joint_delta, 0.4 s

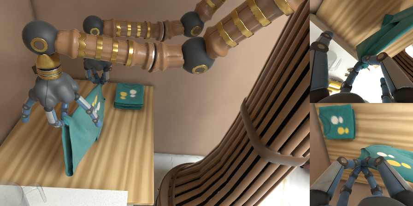R joints 1 26 -26 70 1 -96 -29, 705 -111 260, 3 -17 -98, 61 78 -12, 4, tips 0 -13 176, 13 -3 175, -2 11 175, -14 2 176. L joints -34 32 54 82 -25 -100 78, 712 249 328, 0 0 -100, 13 -99 0, 3, tips 0 15 175, 115 0 177, 0 -7 172, -116 0 177. Torso joints 763. Camera 415 692 827, 1 -77 -63, -99 -10 12

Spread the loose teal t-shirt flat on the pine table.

R500500500500500500500496t500507496i490502495m501492495r512498493 L501499500498501503500497t500497498i500500500m500505497r500500500
